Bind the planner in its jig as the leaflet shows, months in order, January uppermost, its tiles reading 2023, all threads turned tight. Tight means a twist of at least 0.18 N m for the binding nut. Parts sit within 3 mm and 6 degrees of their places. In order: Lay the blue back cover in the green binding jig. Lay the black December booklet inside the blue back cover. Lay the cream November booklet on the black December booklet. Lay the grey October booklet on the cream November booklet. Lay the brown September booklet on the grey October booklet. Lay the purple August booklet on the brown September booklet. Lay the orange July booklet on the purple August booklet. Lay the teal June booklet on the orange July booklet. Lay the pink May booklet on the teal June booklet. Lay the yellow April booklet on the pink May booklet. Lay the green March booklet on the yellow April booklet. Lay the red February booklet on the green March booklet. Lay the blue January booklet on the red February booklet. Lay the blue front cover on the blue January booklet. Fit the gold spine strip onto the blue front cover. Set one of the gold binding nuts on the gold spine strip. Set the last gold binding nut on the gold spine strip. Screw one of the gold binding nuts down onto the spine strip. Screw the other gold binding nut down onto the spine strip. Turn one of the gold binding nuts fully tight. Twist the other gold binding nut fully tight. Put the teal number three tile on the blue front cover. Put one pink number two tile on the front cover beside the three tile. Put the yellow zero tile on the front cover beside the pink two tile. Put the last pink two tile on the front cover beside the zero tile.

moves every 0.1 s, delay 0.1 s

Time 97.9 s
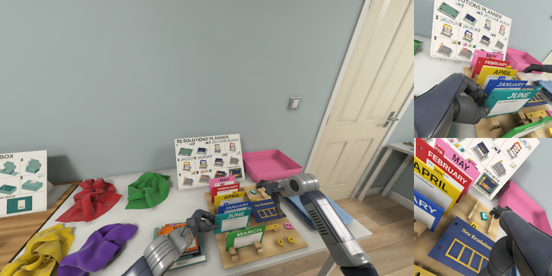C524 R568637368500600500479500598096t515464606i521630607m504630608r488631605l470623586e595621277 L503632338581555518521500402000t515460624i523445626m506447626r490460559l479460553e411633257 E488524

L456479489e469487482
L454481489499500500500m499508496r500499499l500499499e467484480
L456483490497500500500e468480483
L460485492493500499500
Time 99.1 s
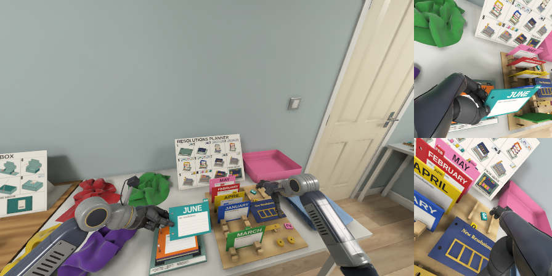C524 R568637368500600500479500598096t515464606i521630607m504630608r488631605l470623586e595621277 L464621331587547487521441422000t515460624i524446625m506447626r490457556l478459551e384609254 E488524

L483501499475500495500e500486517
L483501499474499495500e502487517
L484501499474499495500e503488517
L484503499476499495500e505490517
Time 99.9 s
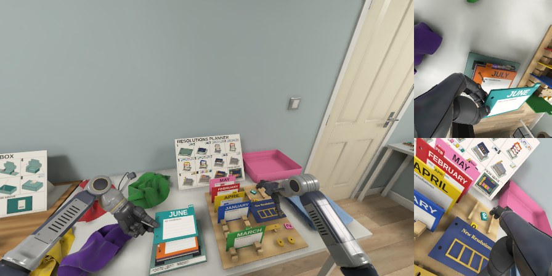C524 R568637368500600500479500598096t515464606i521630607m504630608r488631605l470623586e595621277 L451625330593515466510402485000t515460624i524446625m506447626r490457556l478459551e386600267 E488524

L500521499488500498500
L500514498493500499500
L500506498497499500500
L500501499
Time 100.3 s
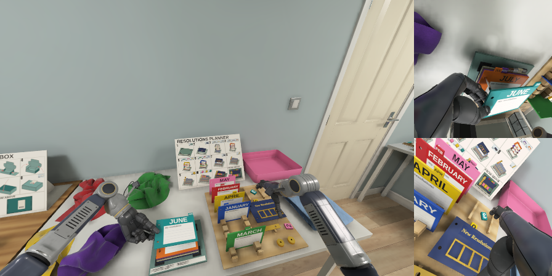C524 R568637368500600500479500598096t515464606i521630607m504630608r488631605l470623586e595621276 L451632330593506464507400502000t515460624i524446625m506447626r490457556l478459551e391603271 E488524

L499500499500500500500
hold
L500499499
hold
L501501500503502499500
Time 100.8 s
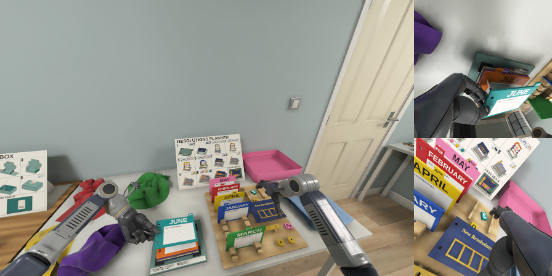C524 R568637368500600500479500598096t515464606i521630607m504630608r488631605l470623586e595621277 L451633330593506465507400502000t515460624i524446625m506447626r490457556l478459551e391603271 E488524

L501503501505503498500
L501504500505503498500
L500504499503502498500
L500505499
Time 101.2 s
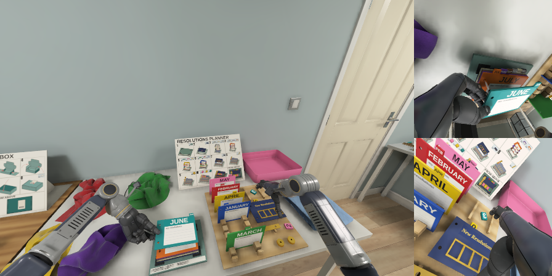C524 R568637368500600500479500598096t515464606i521630607m504630608r488631605l470623586e595621277 L451634331592506462505400497000t515460624i524446625m506447626r490457556l478459551e391604271 E488524

L500505499
L500505499
L500504499
hold
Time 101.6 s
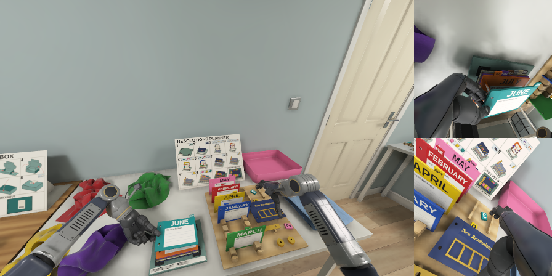C524 R568637368500600500479500598096t515464606i521630607m504630608r488631605l470623586e595621277 L451636331592506461504400496000t515460624i524446625m506447626r490457556l478459551e392605271 E488524

hold
hold
L500502499499500506500t500482493m500507496e498492504
L500505499498500511500
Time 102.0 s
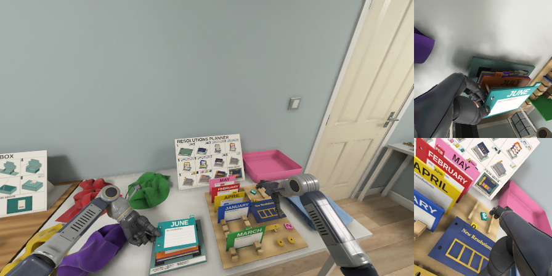C524 R568637368500600500479500598096t515464606i521630607m504630608r488631605l470623586e595621277 L451637331592507461505400496000t515460624i524446625m506447626r490457556l478459551e392605271 E488524

L500505499498500511500
L500504500498500509500t500487495i498506497m499506497
L499502500499500506500t500496498i499502499m499502499
L497501500500500504500t500501500i500499500m500499500
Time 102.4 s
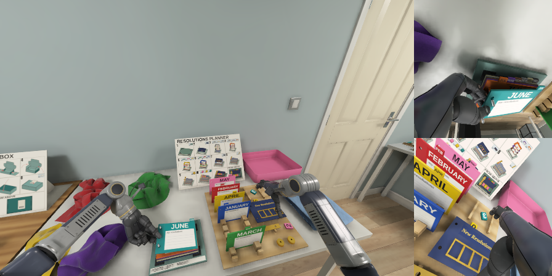C524 R568637368500600500479500598096t515464606i521630607m504630608r488631605l470623586e595621277 L451640331590519461521402499000t515460624i523446625m507446625r490457556l478459551e392601274 E488524

L492500502t500502500i501497500m500498500
L487498505t500502500i501496500m500497500
L483492506503500500500t501502500m500497500
L483484506508501500500t500504500i500496500m500495500r500500501
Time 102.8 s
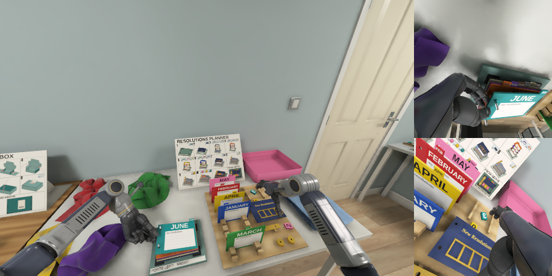C524 R568637368500600500479500598096t515464606i521630607m504630608r488631605l470623586e595621277 L447639333589522461523403499005t515463624i524442625m507444626r490457556l478459551e392599275 E488524

L486471505515502501500r500502503l500501504e486487491
L493462505521502502500t500502500i500499501m500498500r500502506l500501503e483487486
L500465509524502501500r500501504l501502506e487491488
L507473516526503500500r500500503e494497494
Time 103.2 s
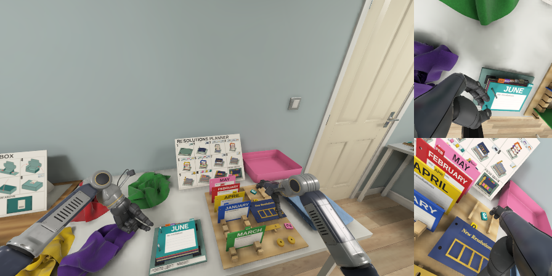C524 R568637368500600500479500598096t515464606i521630607m504630608r488631605l470623586e595621277 L442627336588533466525407473012t515466624i524439625m507440626r490459560l478460554e386594271 E488524

L513484526526504499500r500500502l501501504e501502500
L517494532526504498500r500500502e506506505
L519498535526504498500r500500502l500500502e510511507
L519499536526503499500r500500502e512514507
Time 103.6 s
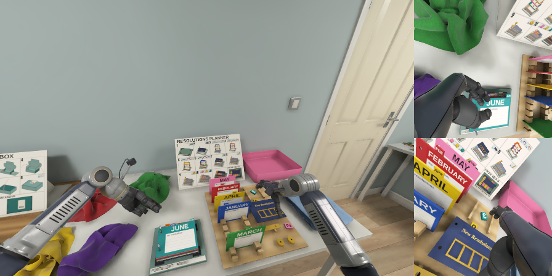C524 R568637368500600500479500598096t515464606i521630607m504630608r488631605l470623586e595621277 L448621349587544476521424438012t515466625i524440626m507440626r490459563l479461559e386594270 E488524

L520499536526502500500r500500502e513514508
L521499537527502501500e514513509
L521500538527501502500e516512510
L521500539526499503500r500501501e518511511
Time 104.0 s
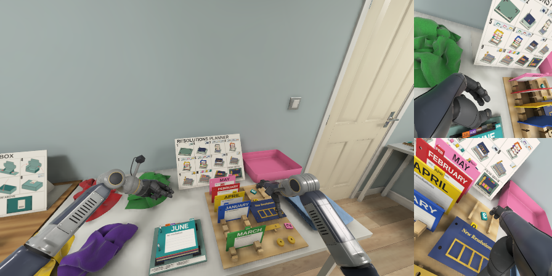C524 R568637368500600500479500598096t515464606i521630607m504630608r488631605l470623586e595621277 L457621366585552491518455412011t515466625i524440626m507440626r490459565l479461560e391600274 E488524

L523501539526498504500e520511512
L524503537524498504500
L528507530519498503500
L533513523513498502500
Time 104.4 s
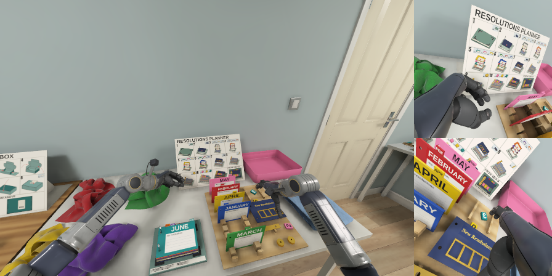C524 R568637368500600500479500598096t515464606i521630607m504630608r488631605l470623586e595621277 L467622384582556512520491402011t515466625i524440626m507440626r490460566l479461560e400604279 E488524

L537519516507499501500
L540522511e527503515
L540523508e527500515
L536521506
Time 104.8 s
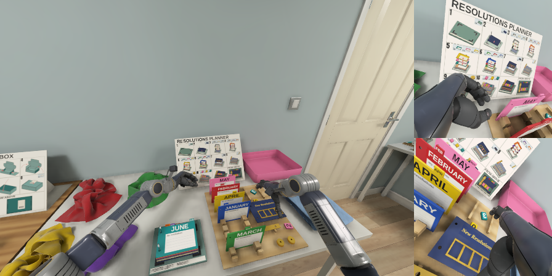C524 R568637368500600500479500598096t515464606i521630607m504630608r488631605l470623586e595621277 L484630391581556517521500402011t515466625i524440626m507440626r490460566l479461560e411607285 E488524

L527516504
L517510502
L508504500
hold
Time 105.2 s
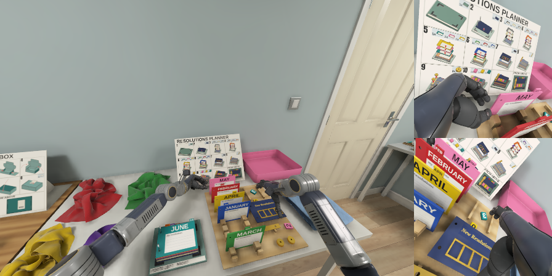C524 R568637368500600500479500598096t515464606i521630607m504630608r488631605l470623586e595621277 L494636393581556517521500402011t515466625i524440626m507440626r490460566l479461560e420608289 E488524

hold
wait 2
L508503501
L515507504
L513507503
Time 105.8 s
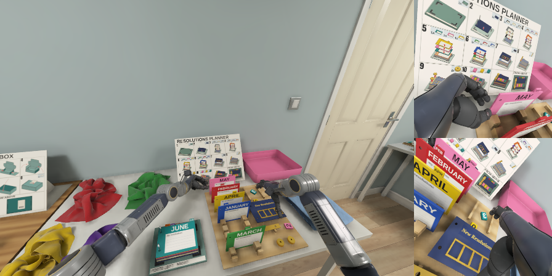C524 R568637368500600500479500598096t515464606i521630607m504630608r488631605l470623586e595621277 L496637394581556517521500402011t515466625i524440626m507440626r490460566l479461560e422608290 E488524

L508504501
L503502499
L501500499t500495500i500505500m500505500
Lt500494500i500506500m500506500
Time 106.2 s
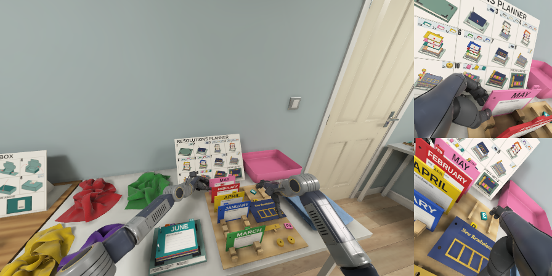C524 R568637368500600500479500598096t515464606i521630607m504630608r488631605l470623586e595621277 L500639395581556517521500402011t515466625i524440626m507440626r490460566l479461560e427608291 E488524

L500499498i500507500m500506500
Lt500494500i499506500m499506500
Lt501495498i499503498m499502498
Lt501488496i498505497m499504497r500500498l500500498
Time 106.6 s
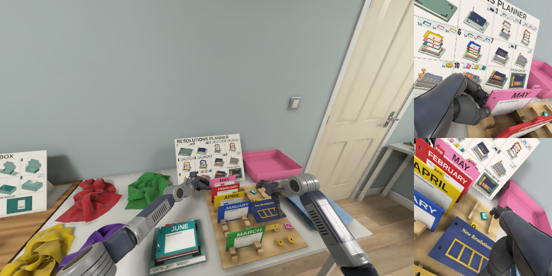C524 R568637368500600500479500598096t515464606i521630607m504630608r488631605l470623586e595621277 L500640395581556518521500402002t515462625i524446627m507446626r490460566l479461560e427608291 E488524

L499499498t502482492i498508496m499506495r500500497l501500497
L495494498
L489489497i498510496m500508496r500500497l501499497
L482483495m500508497r500500497
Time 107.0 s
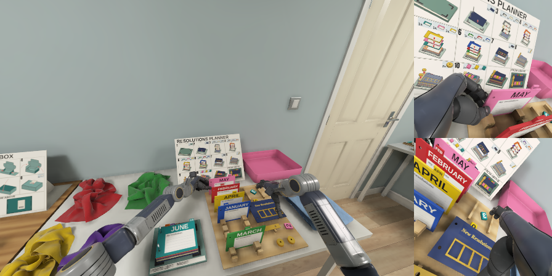C524 R568637368500600500479500598096t515464606i521630607m504630608r488631605l470623586e595621276 L499638395581556517521500402000t515460624i524446626m505446624r490460563l479461557e425607291 E488524

L475480493l500500498e476495495
L467478491m499507497r500500497l500500498e472495492
L460478490e471498488
L456479489i498508497r500499497l500499498e472500485
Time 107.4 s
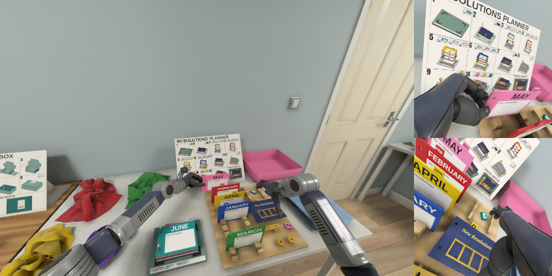C524 R568637368500600500479500598096t515464606i521630607m504630608r488631605l470623586e595621277 L489631393581556518522500402000t515461624i524447625m506447625r491460560l479460555e416606288 E488524

L455480488e473500484
L458482485497500499500e475498485
L463485482493500499500i498509497r499499498l500499498e477494486
L472489476487500498500
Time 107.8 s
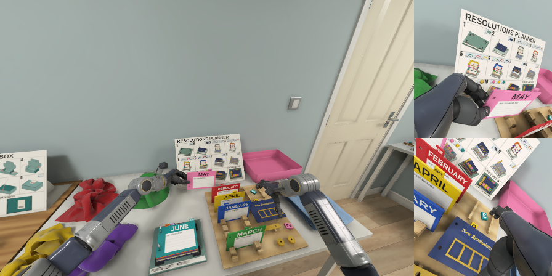C524 R568637368500600500479500598096t515464606i521630607m504630608r488631605l470623586e595621277 L470623388581556517522498402000t515460624i524446625m506447625r491459558l479459553e403605281 E488524

L481494469482499497500
L488498465478499496500t501483494i497509496r500498499
L490500463475499496500
L491500463473499496500e488486496
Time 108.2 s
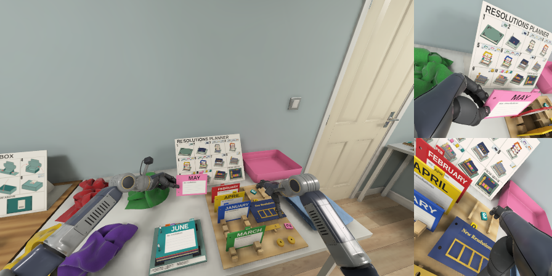C524 R568637368500600500479500598096t515464606i521630607m504630608r488631605l470623586e595621277 L461620375583555505523473406000t515461624i524447626m506447625r490459556l478459551e395602276 E488524

L492500463473499496500e489486496
L492501463474499496500
L492501462474499496500
L491501462474499496500
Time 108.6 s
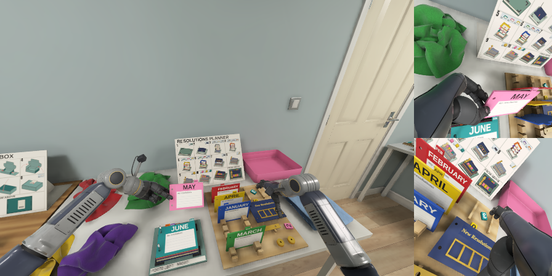C524 R568637368500600500479500598096t515464606i521630607m504630608r488631605l470623586e595621277 L457620358587548486522438425000t514461624i523447625m506447625r490457556l478459551e390597273 E488524

L491501462474499496500
L491501463474499496500e495496496
L492502464474499496500e496497496
L493508470475499496500e499501498
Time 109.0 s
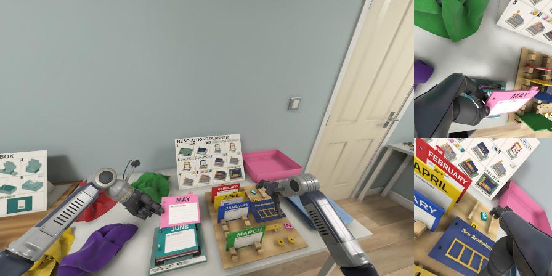C524 R568637368500600500479500598096t515464606i521630607m504630608r488631605l470623586e595621277 L453620341590534472519413455000t514461624i523447625m506447625r490457556l478459551e387596270 E488524

L496515477477499496500
L498521486479499496500
L499525493482500497500
L500521498487500498500
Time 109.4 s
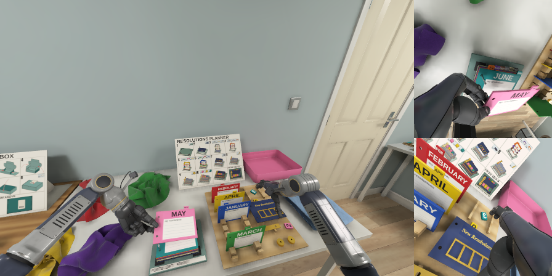C524 R568637368500600500479500598096t515464606i521630607m504630608r488631605l470623586e595621277 L451626331592517465514402488000t514461624i523447625m506447625r490457556l478459551e387599269 E488524

L501513499492500499500
L500506499
hold
L500500499
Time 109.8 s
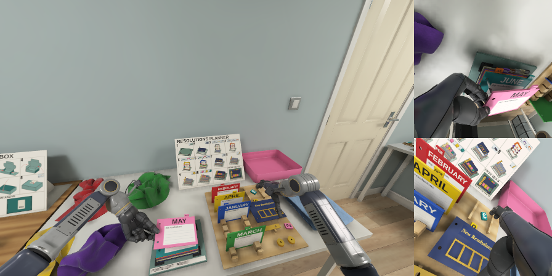C524 R568637368500600500479500598096t515464606i521630607m504630608r488631605l470623586e595621277 L451632330592510463512401502000t514461624i523447625m506447625r490457556l478459551e391601272 E488524

hold
hold
L500501499
L500503499500499499500
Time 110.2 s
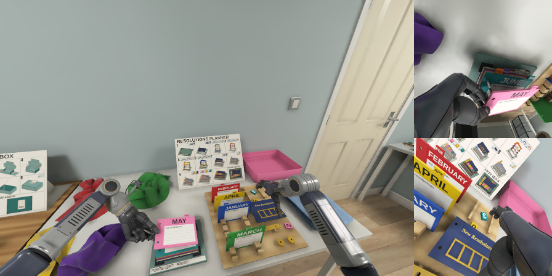C524 R568637368500600500479500598096t515464606i521630607m504630608r488631605l470623586e595621277 L451632330592511463512401502000t514461624i523447625m506447625r490457556l478459551e391601272 E488524

L499504499
L499504499
L500505499
L501506499
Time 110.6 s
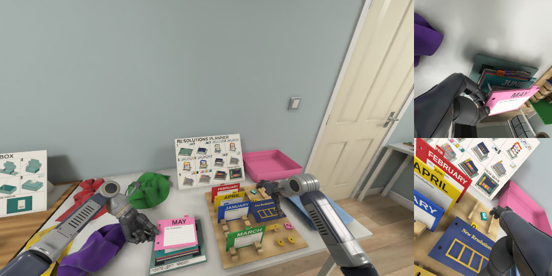C524 R568637368500600500479500598096t515464606i521630607m504630608r488631605l470623586e595621277 L451634331593510464512401502000t514461624i523447625m506447625r490457556l478459551e391602272 E488524

L500505499
L500503499
L500501499
hold
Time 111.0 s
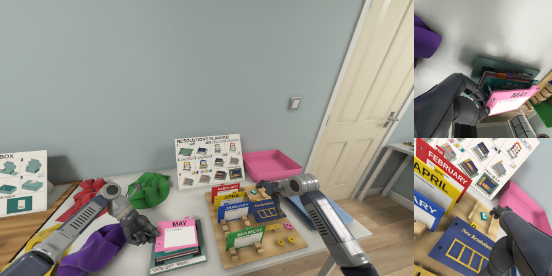C524 R568637368500600500479500598096t515464606i521630607m504630608r488631605l470623586e595621277 L451636331593510464511401502000t514461624i523447625m506447625r490457556l478459551e391603272 E488524

hold
L499503499499500505500
L499505499498500509500t501487495i499507497m500505498e499490506
L500504499499500508500t500496498i500502499m500502499
L500502500499500506500t500501500i500498500m500500499
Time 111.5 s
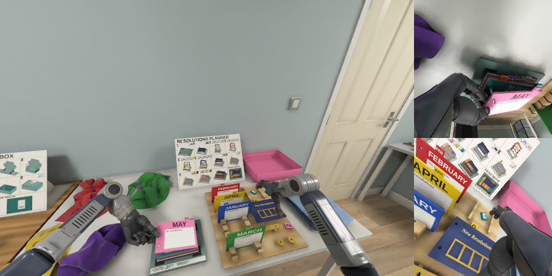C524 R568637368500600500479500598096t515464606i521630607m504630608r488631605l470623586e595621277 L451638331592516464518402504000t514461624i523448625m506446625r490457556l478459551e391601273 E488524

L497500501t501502500i500497500m500498499
L492499502t501503500i500496500m500497500
L486497504502500500500i500497500
L482493506504500500500t500503500i500496500m500497500
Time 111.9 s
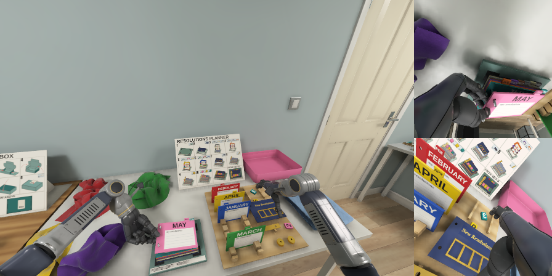C524 R568637368500600500479500598096t515464606i521630607m504630608r488631605l470623586e595621277 L449638331591520464524403505004t514463624i524445625m506444625r490457556l478459551e391599274 E488524

L483482505509501501500
L488472503515502502500r500500501l500500501
L495467503521503501500m500499500r500502504l500501503e485490486
L501467504524503501500t501500500r500501504e486492485
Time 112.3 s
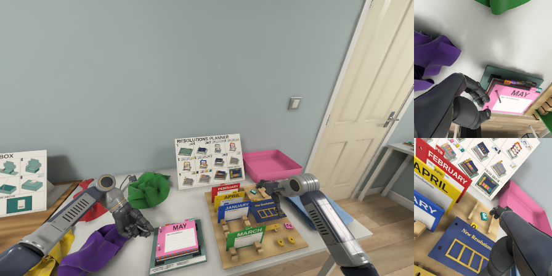C524 R568637368500600500479500598096t515464606i521630607m504630608r488631605l470623586e595621277 L443632334590527465525404491010t514466624i524441625m506441625r490457556l478459551e387596271 E488524

L508476507525504500500i500499500m500499500r500502507l501502506e491499487
L514486511525505499500l500500504e497507491
L519494514525505497500r500500504l500500503e501514493
L521498515525504497500r500500502l500500502e503517493
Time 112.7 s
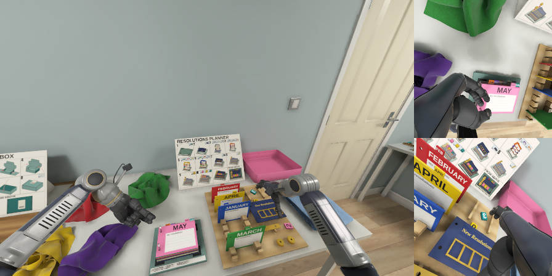C524 R568637368500600500479500598096t515464606i521630607m504630608r488631605l470623586e595621277 L445622338588539472524414454011t515466624i524440625m506441625r490460563l479460557e383595266 E488524

L521498515525504497500r500500502l501501502
L521499515526504498500
L523500515526503500500
L524499516525501502500
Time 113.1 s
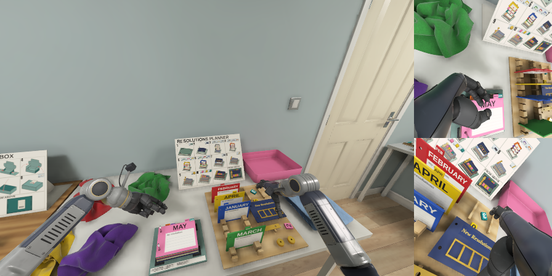C524 R568637368500600500479500598096t515464606i521630607m504630608r488631605l470623586e595621277 L455621346588545482516438424011t515466624i524440625m506440625r490460565l479461559e385603263 E488524

L525499516525499504500e508513499
L526500516525498505500e508512500
L527500516524498505500
L528502516522498505500
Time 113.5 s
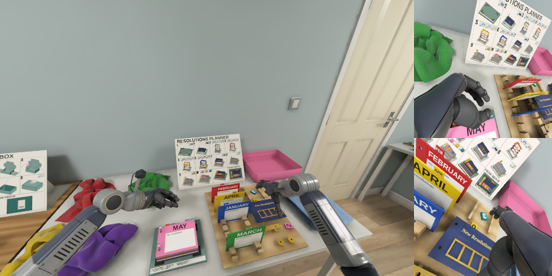C524 R568637368500600500479500598096t515464606i521630607m504630608r488631605l470623586e595621277 L466621354585553501518472406011t515466624i524440625m506440625r490460566l479461559e389609263 E488524

L531507514517498504500
L534513511511499502500
L537518510506499501500e524512514
L539521508e526510516
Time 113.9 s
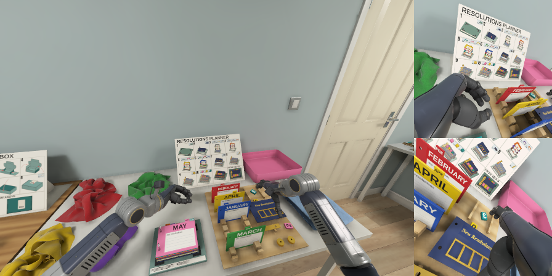C524 R568637368500600500479500598096t515464606i521630607m504630608r488631605l470623586e595621277 L479624361581556516521498402011t515466624i524440625m506440625r490460566l479461559e397616266 E488524

L539522507e527510515
L535520506
L526514505
L516510503
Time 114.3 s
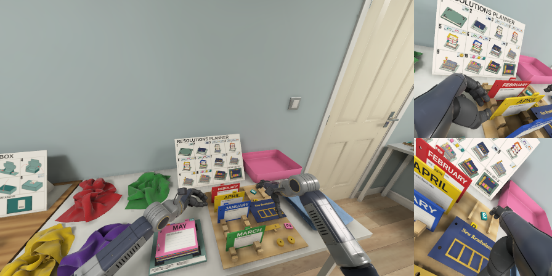C524 R568637368500600500479500598096t515464606i521630607m504630608r488631605l470623586e595621277 L497634365581556518521500402011t515466624i524440625m506440625r490460566l479461559e410620273 E488524

L507504501
hold
hold
hold
hold
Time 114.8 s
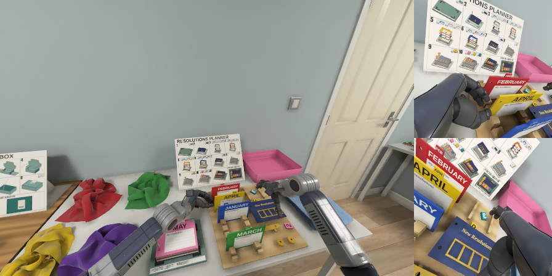C524 R568637368500600500479500598096t515464606i521630607m504630608r488631605l470623586e595621277 L500636366581556518522500402011t515466624i524440625m506440625r490460566l479461559e412621274 E488524

L507504500
L514508502
L513507502
L508505501
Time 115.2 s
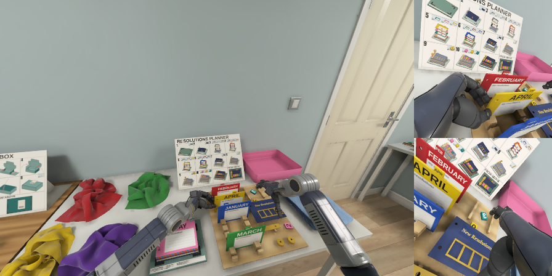C524 R568637368500600500479500598096t515464606i521630607m504630608r488631605l470623586e595621277 L504638367581556518521500402011t515466624i524440625m506440625r490460566l479461559e414622275 E488524

L504502499
L501500499t500496500i500503500m501503500
Li500504500
Lt500496500m500504500
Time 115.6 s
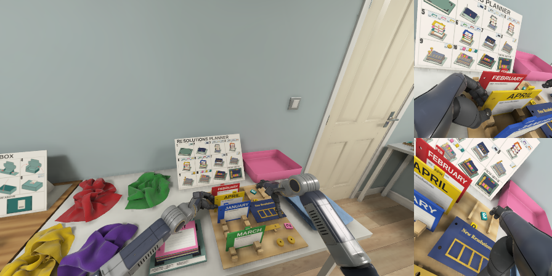C524 R568637368500600500479500598096t515464606i521630607m504630608r488631605l470623586e595621277 L506640368581556518522500402008t515465624i524441625m506442625r490460566l479461559e417622276 E488524

Lt500496500i500504500m500504500
Lt500496500i500504500m500504500
Lt500498500i500504500m500504500
Li500501500m499500500
